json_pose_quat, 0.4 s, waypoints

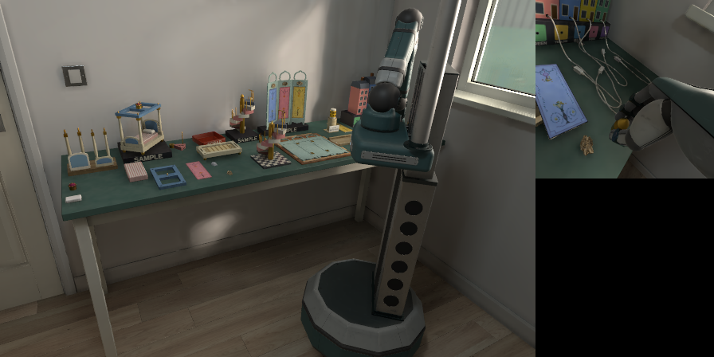R -26 -476 870, 23 -15 -96, -55 -83 0, 15, tips 16 30 124, 22 59 125, 4 60 125. Base. Camera 138 1390 1479, 22 -87 -45, -97 -26 3
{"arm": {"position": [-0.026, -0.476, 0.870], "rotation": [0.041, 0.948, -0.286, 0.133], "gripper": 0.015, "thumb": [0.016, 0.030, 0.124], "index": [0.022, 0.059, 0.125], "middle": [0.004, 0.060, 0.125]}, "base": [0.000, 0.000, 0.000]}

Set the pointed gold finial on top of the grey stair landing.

{"arm": {"position": [0.064, -0.480, 0.900], "rotation": [0.026, 0.970, -0.196, 0.138], "gripper": 0.000, "thumb": [0.017, 0.044, 0.120], "index": [0.021, 0.050, 0.122], "middle": [0.004, 0.055, 0.123]}}
